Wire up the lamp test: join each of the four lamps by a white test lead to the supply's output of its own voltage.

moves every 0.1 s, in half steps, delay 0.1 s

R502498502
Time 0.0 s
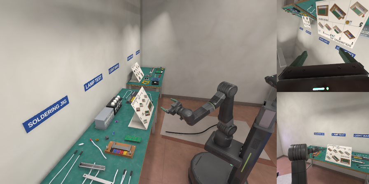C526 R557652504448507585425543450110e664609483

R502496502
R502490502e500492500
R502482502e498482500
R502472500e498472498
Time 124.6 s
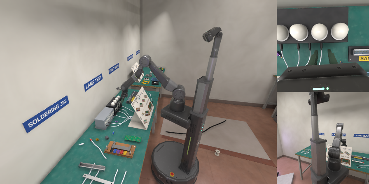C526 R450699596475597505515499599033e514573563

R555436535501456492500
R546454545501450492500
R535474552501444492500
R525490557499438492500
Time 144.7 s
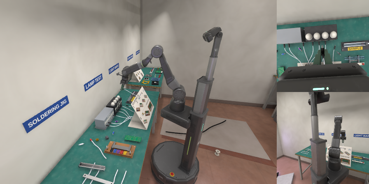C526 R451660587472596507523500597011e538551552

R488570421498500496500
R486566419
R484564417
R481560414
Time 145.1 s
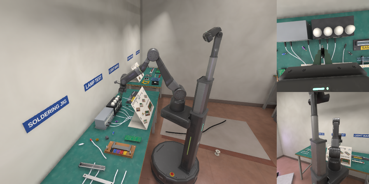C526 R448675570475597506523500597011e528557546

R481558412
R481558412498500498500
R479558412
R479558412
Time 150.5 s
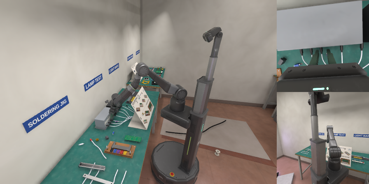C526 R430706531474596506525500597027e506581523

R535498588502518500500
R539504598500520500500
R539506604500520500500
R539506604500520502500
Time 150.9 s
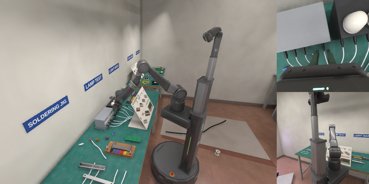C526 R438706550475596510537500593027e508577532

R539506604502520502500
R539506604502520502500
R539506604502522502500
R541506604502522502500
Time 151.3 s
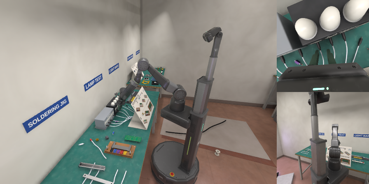C526 R445708573476596514551500586027e509576544

R539506602502520502500
R539506602502520502500
R536504594500518502500
R533504585500516502500
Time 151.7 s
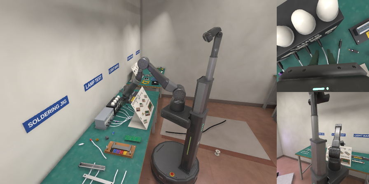C526 R454710595477596519564500577027e510576557

R527502567502514502500
R520502550502510502500
R514500530502506502500
R508500519
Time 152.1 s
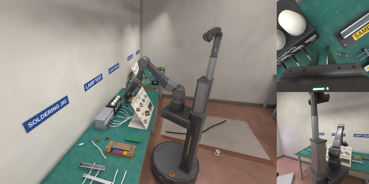C526 R458711608478595521570500571027e511577567

R505498511500502500500
R503498506500502500500
hold
R502498500
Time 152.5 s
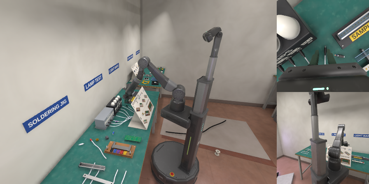C526 R459711610478595522571500570027e512577568

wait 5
R500498500
hold
hold
hold
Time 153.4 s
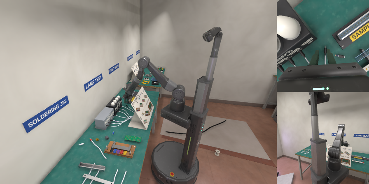C526 R459711610478595522571500570027e512577568

R508512501498506500500
R512528502498510498500
R513540504498514496500
R513542504498514496500
R510538503498510498500
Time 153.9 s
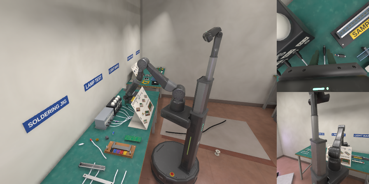C526 R460716611481596522576500565027e509581570

R508530501498506500500
R504520500
R502512500
R502506500
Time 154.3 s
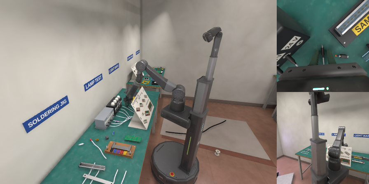C526 R461723611483596522579500561027e506586571

R502504500
hold
hold
R502500500500500500474
hold
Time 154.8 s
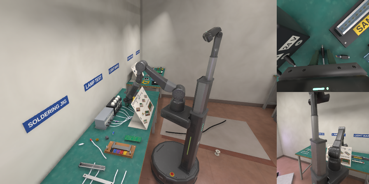C526 R461724611483596522579500561027e506587571

hold
hold
hold
hold
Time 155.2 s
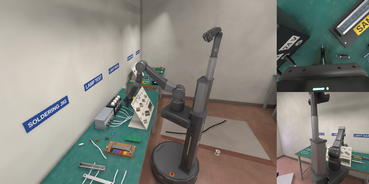C526 R461724611483596522579500561011e506587571

R502484500500498500500
R500468500500494500500
R496462497500484500500
R489468493500472500500
R481478490498456498500
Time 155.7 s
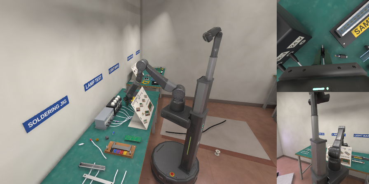C526 R461719611482596521575500566011e508583570

R474486489498446498500
R474492489500442500500
R476494489500444502500
R483494492500458502500
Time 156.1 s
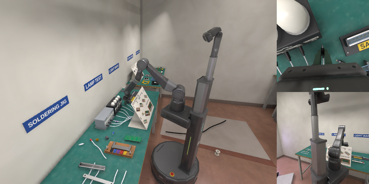C526 R456716608477596512547500588011e509582570

R487496496500472502500
R496498497500484502500
R498498498500490502500
hold
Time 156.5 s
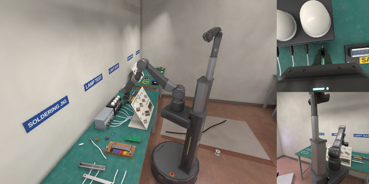C526 R452716607473596507525500597011e509582571

hold
hold
R496498502502500500500
R488498503
R486498504
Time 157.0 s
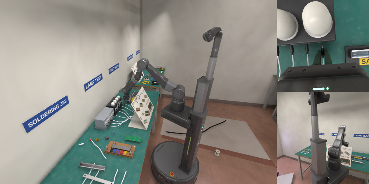C526 R451716607473596507523500597011e509583571

R486498504
R486496504
R484496504
R483496506
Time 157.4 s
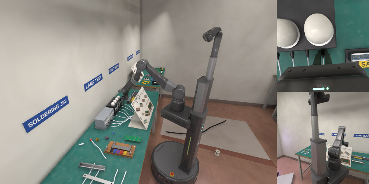C526 R449716608473596507523500597011e508584571

R483496506
R486496504
hold
hold
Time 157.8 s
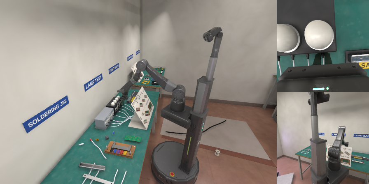C526 R447716608474596506523500597011e507585572

R492496503
R498496502
R502496502
R504496500
R506496499
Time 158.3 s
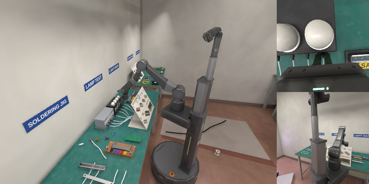C526 R447716608473596507523500597011e508585572

hold
R506496499
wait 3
R504498500
hold
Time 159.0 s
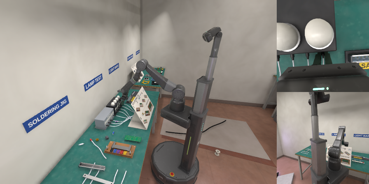C526 R447716608472596507523500597011e508584571

R504498500500500500515
hold
hold
hold
hold
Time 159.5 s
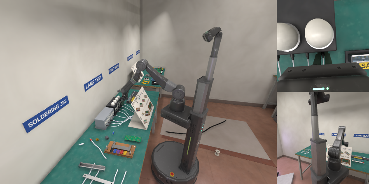C526 R447716608472596507523500597017e508584571

hold
R502496500
R504484500
R508466499
R512448497
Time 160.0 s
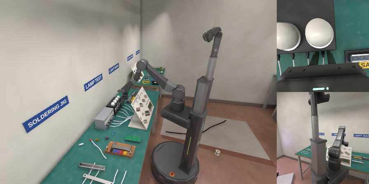C526 R448715608473596507523500597026e508583571

R513438492500500500514
R516428484
R517420478500500498500
R521410471
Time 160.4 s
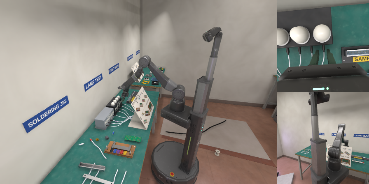C526 R450702606473596507523500597026e515574568

R522406467500500498500
R522412467
R521424471500500498500
R515442478
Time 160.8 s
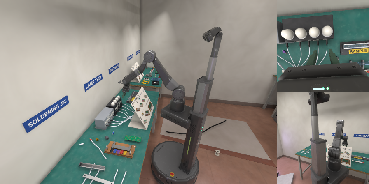C526 R454683600474596507523499597040e526561562

R512458484
R509472489
R507482493
R503488496
